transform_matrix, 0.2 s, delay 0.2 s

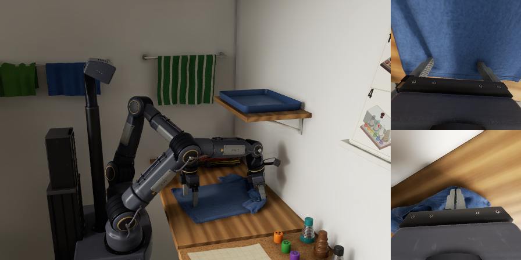R 645 -144 43, 26 0 -96, -35 -93 -10, 2. L 352 -40 14, 0 0 -100, 14 -99 0, 110. Base. Camera 62 -1448 729, 21 94 -27, 98 -22 -1
right matrix: 0.899 -0.351 0.264 0.645 -0.364 -0.931 0.003 -0.144 0.245 -0.098 -0.965 0.043; gripper: 0.002
left matrix: 0.991 0.137 0.002 0.352 0.137 -0.991 -0.001 -0.040 0.001 0.001 -1.000 0.014; gripper: 0.110
base: 0.000 0.000 0.000

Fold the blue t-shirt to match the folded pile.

right matrix: 0.778 -0.551 0.302 0.638 -0.580 -0.815 0.009 -0.143 0.241 -0.183 -0.953 0.046
left matrix: 0.994 0.105 -0.004 0.340 0.105 -0.994 0.001 -0.028 -0.004 -0.001 -1.000 0.012
